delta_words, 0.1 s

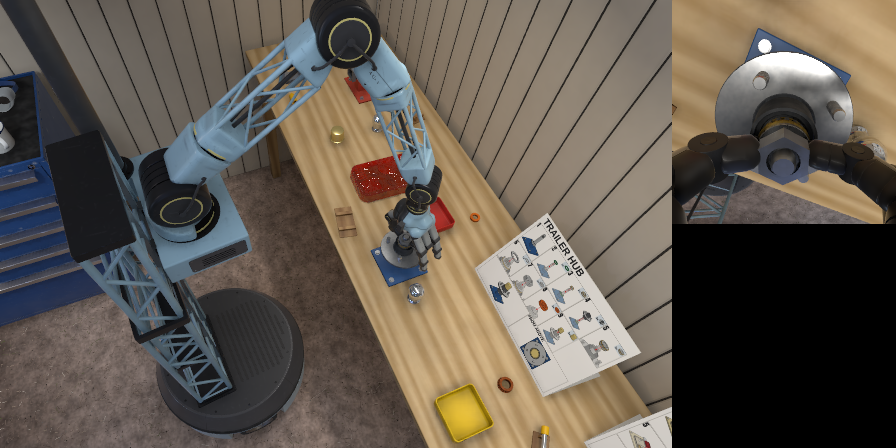R 249 1219 719, 0 100 0, 70 0 -71, 30, tips 0 -28 158, 30 99 175, 0 25 160, -30 95 176. Base. Camera 2212, 3 85 53, 100 -3 0

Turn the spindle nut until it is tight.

R left 1 near 2 cw 26 close 15t500508496i500500500m500486494r500500500 B500500500
